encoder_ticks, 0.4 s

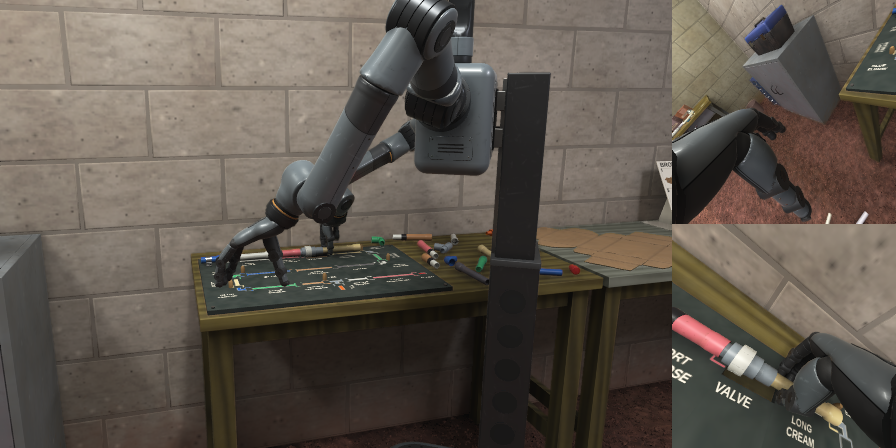R joints 33 61 -64 98 -155 81 -63, 470 -308 31, 1 0 -100, 48 -88 1, 12, tips 11 31 122, 25 60 125, 6 61 125, -14 43 57. L joints 21 120 -79 121 -32 -11 139, 382 450 183, 0 1 -100, -99 -13 -1, 96, tips 17 13 122, 29 -106 123, 6 -107 125, -18 -107 121. Torso joints 781. Base. Camera -76 1428 543, 28 -93 -23, -96 -29 0
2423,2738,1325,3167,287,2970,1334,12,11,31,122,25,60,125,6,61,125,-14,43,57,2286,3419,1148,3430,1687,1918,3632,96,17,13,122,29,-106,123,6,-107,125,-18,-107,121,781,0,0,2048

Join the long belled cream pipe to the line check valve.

2407,2788,1315,3219,272,2921,1324,0,21,61,110,24,44,118,6,45,117,-13,43,57,2286,3421,1149,3433,1689,1917,3630,96,17,13,122,29,-106,123,6,-107,125,-18,-107,121,781,1,0,2052
